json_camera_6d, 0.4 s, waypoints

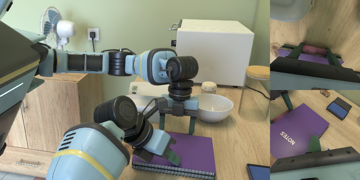R 98 172 626, 67 58 47, 57 2 -82, 0. L 126 138 779, -4 96 26, 98 9 -18, 76. Camera 440, 1 -92 -38
{"right": {"position": [0.098, 0.172, 0.626], "rotation": [0.481, -0.817, 0.318, 0.570, 0.016, -0.821], "gripper": 0.000}, "left": {"position": [0.126, 0.138, 0.779], "rotation": [0.195, -0.252, 0.948, 0.980, 0.088, -0.179], "gripper": 0.076}}

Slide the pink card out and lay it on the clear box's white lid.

{"right": {"position": [0.098, 0.174, 0.628], "rotation": [0.483, -0.816, 0.319, 0.572, 0.018, -0.820], "gripper": 0.000}, "left": {"position": [0.127, 0.133, 0.780], "rotation": [0.196, -0.286, 0.938, 0.980, 0.086, -0.179], "gripper": 0.075}}
